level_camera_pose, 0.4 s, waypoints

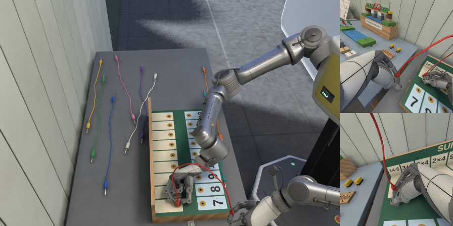R 31 1001 556, -14 63 -77, -98 2 19, 3, tips 18 38 121, 19 65 123, 7 49 68, -11 47 60. L 195 911 470, -52 73 44, 56 -9 83, 1, tips 18 -39 122, 19 -65 124, 7 -48 70, -11 -45 62. Base. Camera 1056, 0 71 71, 100 0 0
R508750389486563423402502519003t500500500i500500500m500500500r500500500 L549728367448573544556491583001t500500500i500500500m500500500r500500500 B500500500

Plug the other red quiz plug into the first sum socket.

R509743401486563423402502519011t499495501i499505500m500499506r500497507 L546729379466586539543477587000t499491497i502509496m500499499r500499498 B499500500
